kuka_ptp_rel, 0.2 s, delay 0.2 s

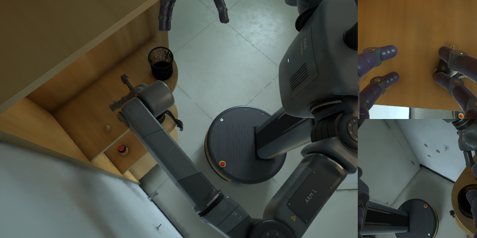R joints 62 55 -22 121 131 -89 87, 469 -73 1437, -14 80 -59, 95 -7 -32, 151, tips 22 -87 176, 22 87 176, -22 87 176, -22 -87 176. L joints 100 53 -96 101 -95 59 -87, 687 86 1195, 47 -28 -83, -69 -70 -16, 56, tips 22 38 176, 22 -38 176, -22 -37 176, -22 38 176. Torso joints 771. Camera 493 406 2005, 1 -31 -95, -100 -4 0

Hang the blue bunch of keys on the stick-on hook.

R: PTP_REL {A1 -0.09, A2 0.14, A3 0.14, A4 0.11, A5 0.12, A6 0.03, A7 -0.01}
L: PTP_REL {A1 0.73, A2 -0.82, A3 0.75, A4 -0.77, A5 1.49, A6 1.92, A7 -1.76}
L: GRIP(56.6)
